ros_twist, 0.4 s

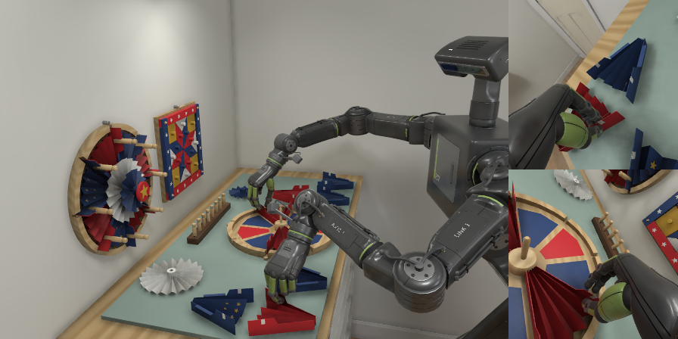R 599 -259 912, 0 3 -100, 86 51 1, 15, tips 15 31 124, 24 61 125, 7 62 126, -10 40 66, -22 39 59. L 538 252 902, 0 0 -100, -61 -80 0, 0, tips 15 -39 124, 23 -50 126, 7 -51 125, -10 -41 57, -21 -41 52. Base. Camera 525 1134 1511, 7 -95 -32, -100 -6 -3

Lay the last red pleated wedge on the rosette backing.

right_twist: {linear: {x: -0.066, y: -0.100, z: 0.067}, angular: {x: -0.01, y: 0.00, z: 0.67}}
right_gripper: {position: 0.015}
right_thumb: {thumb_x: 0.000, thumb_y: 0.000, thumb_z: 0.000}
right_index: {index_x: 0.000, index_y: 0.000, index_z: 0.000}
right_middle: {middle_x: 0.000, middle_y: 0.000, middle_z: 0.000}
right_ring: {ring_x: 0.000, ring_y: 0.000, ring_z: 0.000}
right_little: {little_x: 0.000, little_y: 0.000, little_z: 0.000}
left_twist: {linear: {x: -0.026, y: -0.080, z: 0.161}, angular: {x: 0.00, y: 0.00, z: -0.88}}
left_gripper: {position: 0.000}
left_thumb: {thumb_x: 0.000, thumb_y: 0.000, thumb_z: 0.000}
left_index: {index_x: 0.000, index_y: 0.000, index_z: 0.000}
left_middle: {middle_x: 0.000, middle_y: 0.000, middle_z: 0.000}
left_ring: {ring_x: 0.000, ring_y: 0.000, ring_z: 0.000}
left_little: {little_x: 0.000, little_y: 0.000, little_z: 0.000}
cmd_vel: {linear: {x: 0.000, y: 0.000}, angular: {z: 0.000}}
